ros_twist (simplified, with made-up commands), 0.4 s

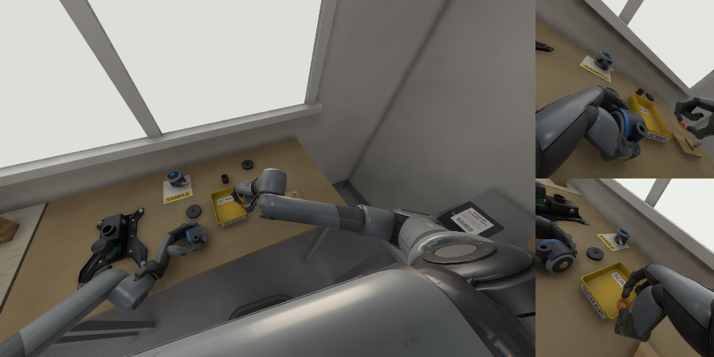R 475 -25 81, -7 12 -99, 87 50 0, 9, tips 18 28 108, 25 62 109, 6 44 68, -13 41 60. L 420 162 39, 19 -94 -27, -97 -22 8, 51, tips 17 -9 123, 27 -86 125, 6 -67 125, -15 -72 121. Base. Camera 122 -20 664, 60 -17 -78, -27 -96 0

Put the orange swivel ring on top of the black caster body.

right_twist: {linear: {x: -0.043, y: 0.216, z: 0.029}, angular: {x: -0.01, y: 0.00, z: 0.34}}
right_gripper: {position: 0.006}
right_thumb: {thumb_x: 0.000, thumb_y: 0.000, thumb_z: 0.000}
right_index: {index_x: 0.000, index_y: 0.000, index_z: 0.000}
right_middle: {middle_x: 0.000, middle_y: 0.000, middle_z: 0.000}
right_ring: {ring_x: 0.000, ring_y: 0.000, ring_z: 0.000}
left_twist: {linear: {x: 0.000, y: 0.000, z: 0.000}, angular: {x: 0.00, y: 0.00, z: 0.00}}
left_gripper: {position: 0.036}
left_thumb: {thumb_x: 0.000, thumb_y: 0.000, thumb_z: 0.000}
left_index: {index_x: 0.000, index_y: -0.002, index_z: 0.000}
left_middle: {middle_x: 0.000, middle_y: 0.000, middle_z: 0.000}
left_ring: {ring_x: 0.000, ring_y: 0.000, ring_z: 0.000}
cmd_vel: {linear: {x: 0.000, y: 0.000}, angular: {z: 0.000}}
